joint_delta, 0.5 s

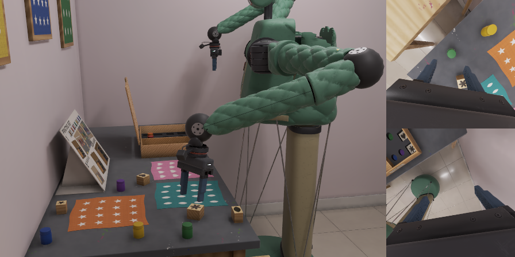R joints 35 136 -49 139 113 -61 11, 321 -584 394, 0 0 -100, 0 -100 0, 110. L joints 86 118 -108 117 -107 64 -127, 336 800 140, 11 13 -99, 76 -65 0, 64. Torso joints 747. Base. Camera 223 1929 635, 9 -97 -24, -100 -9 -1

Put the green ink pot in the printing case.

R501499500500500499500500 L502464433465470441519498 B500500500
